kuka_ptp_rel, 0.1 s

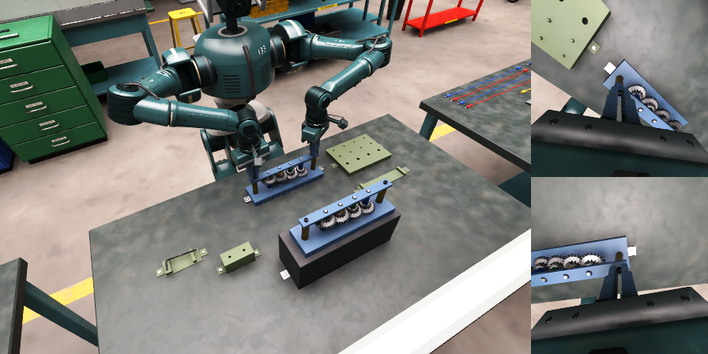R joints 111 35 -117 116 -81 70 71, 389 -126 107, 0 0 -100, 7 -100 0, 9. L joints 96 36 -100 115 -89 83 -72, 391 110 107, 1 1 -100, 49 -87 -1, 9. Torso joints 415. Base. Camera 1007 -358 779, -64 28 -72, 46 89 -6

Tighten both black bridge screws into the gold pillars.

R: PTP_REL {A1 0.49, A2 -0.39, A3 -0.70, A4 -0.08, A5 0.31, A6 -0.47, A7 11.99}
R: GRIP(0.0)
L: PTP_REL {A1 -0.21, A2 0.10, A3 0.15, A4 0.10, A5 -0.24, A6 -0.02, A7 -11.89}
L: GRIP(0.0)
